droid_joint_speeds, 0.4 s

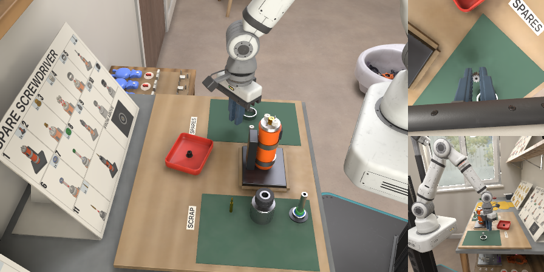R joints -25 27 123 0 31 -42, 455 183 58, 0 0 -100, 92 -40 0, 10. Torso joints 450. Camera 201 911 734, 31 -65 -70, -90 -43 1

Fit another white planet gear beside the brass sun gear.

[-0.17, -0.44, -0.06, 0.00, 0.50, 0.18, 1.00, 0.000]
